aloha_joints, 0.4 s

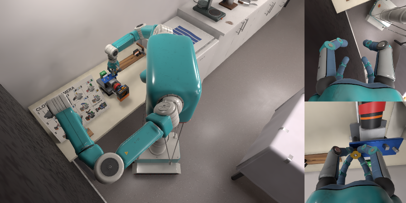R joints 25 56 -41 116 56 -92 57, 366 -316 984, 3 -2 -100, 99 -11 4, 18, tips 0 -14 122, 15 0 122, 0 17 123, -15 0 123. L joints 75 68 -52 104 -82 104 -54, 442 300 1261, 0 0 -100, -29 -96 0, 53, tips 0 33 123, 33 0 123, 0 -33 123, -33 0 123. Torso joints 641. Base. Camera 136 676 2064, -4 -56 -83, -100 1 4
[1.304, 1.184, -0.909, 1.818, -1.435, 1.816, -0.937, 0.42, 0.000, 0.033, 0.123, 0.033, 0.000, 0.123, 0.000, -0.033, 0.123, -0.033, 0.000, 0.123, 0.443, 0.980, -0.716, 2.022, 0.980, -1.597, 0.997, 0.14, 0.000, -0.014, 0.122, 0.015, 0.000, 0.122, 0.000, 0.017, 0.123, -0.015, 0.000, 0.123, 0.641, 0.000, 0.000, 0.000]

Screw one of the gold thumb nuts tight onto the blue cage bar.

[1.304, 1.182, -0.910, 1.815, -1.436, 1.816, -0.938, 0.42, 0.000, 0.033, 0.123, 0.032, 0.000, 0.123, 0.000, -0.033, 0.123, -0.033, 0.000, 0.123, 0.445, 0.976, -0.713, 2.017, 0.979, -1.602, 1.015, 0.30, 0.000, -0.028, 0.121, 0.022, 0.000, 0.121, 0.000, 0.025, 0.122, -0.024, 0.000, 0.122, 0.641, 0.000, 0.000, 0.000]
